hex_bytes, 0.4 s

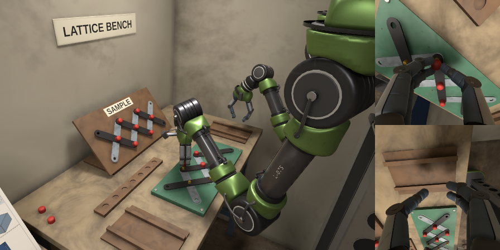R 275 517 1073, 1 100 0, 89 -1 -45, 35, tips 0 -26 145, 12 25 146, -12 26 147. L 14 563 764, 2 100 -8, -9 8 99, 9, tips 0 13 145, 12 -15 147, -12 -11 146. Base. Camera 613, 2 47 88, 100 -5 0

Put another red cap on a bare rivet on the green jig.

800800800800800800B9780080080080080080080080080080280F8BC800800800FFF80080080080080E7FA800800800800800800
